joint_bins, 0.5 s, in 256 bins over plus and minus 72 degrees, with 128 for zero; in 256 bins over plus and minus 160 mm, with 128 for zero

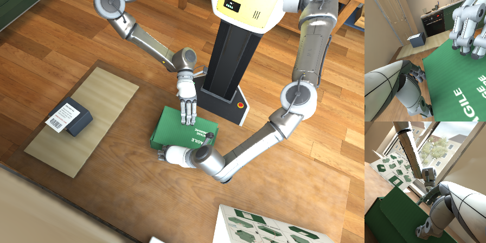R joints 71 44 -115 120 -30 -67 121, 553 -2 134, 48 28 -83, 72 41 56, 69, tips 11 7 134, 25 91 135, 6 91 136, -11 92 131. L joints 73 28 -98 45 -33 50 114, 690 17 59, -24 -6 -97, -28 96 1, 73, tips 11 -6 134, 25 -95 135, 6 -96 135, -11 -97 131. Torso joints 753. Base. Camera 1013 119 989, -44 -14 -88, -45 89 9

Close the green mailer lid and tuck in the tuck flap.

133 130 129 129 132 130 128 127 128 130 128 128 128 128 128 128 128 128 128 128 128 128 128 128 128 128 128 181 128 128 128 128 128 128 128 128 128 128 128 128 127 128 128 128
